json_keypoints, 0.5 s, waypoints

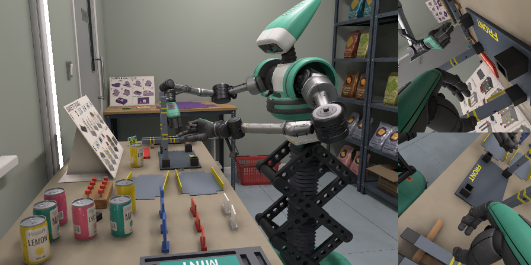R 525 -209 900, -10 -20 -98, -6 98 -19, 28, tips 15 25 124, 23 69 125, 6 68 126, -10 40 66, -21 39 60. L 533 147 938, 98 -3 -19, 3 100 1, 33, tips 15 -23 124, 24 -71 125, 6 -71 126, -10 -40 66, -22 -39 59. Base. Camera 644 1456 1229, -13 -97 -20, -99 14 -2
{"right": {"points": [537.1, -185.8, 1017.4, 526.4, -232.8, 904.9, 523.5, -185.6, 895.8], "thumb": [15.3, 25.2, 124.5], "index": [23.5, 68.6, 125.1], "middle": [6.1, 68.1, 125.7], "ring": [-9.7, 40.0, 65.9], "little": [-21.3, 39.1, 60.0]}, "left": {"points": [415.7, 150.5, 960.5, 534.4, 173.3, 938.0, 532.5, 120.0, 937.6], "thumb": [14.7, -22.7, 124.5], "index": [23.5, -71.1, 125.4], "middle": [6.2, -71.1, 125.5], "ring": [-9.9, -39.9, 65.6], "little": [-21.7, -39.0, 59.5]}, "base": [0.0, 0.0, 0.000]}

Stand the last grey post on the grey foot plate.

{"right": {"points": [564.6, -244.7, 1011.2, 528.3, -269.3, 896.9, 527.5, -220.8, 897.0], "thumb": [15.4, 24.9, 124.5], "index": [23.5, 69.0, 125.6], "middle": [6.0, 68.7, 125.7], "ring": [-9.8, 40.2, 65.4], "little": [-20.6, 39.1, 59.8]}, "left": {"points": [415.6, 150.4, 960.6, 534.3, 173.1, 938.2, 532.5, 119.9, 937.7], "thumb": [14.8, -23.4, 124.5], "index": [23.5, -70.3, 125.4], "middle": [6.2, -70.2, 125.5], "ring": [-9.9, -40.0, 65.5], "little": [-21.5, -39.0, 59.5]}, "base": [0.0, 0.1, 0.000]}
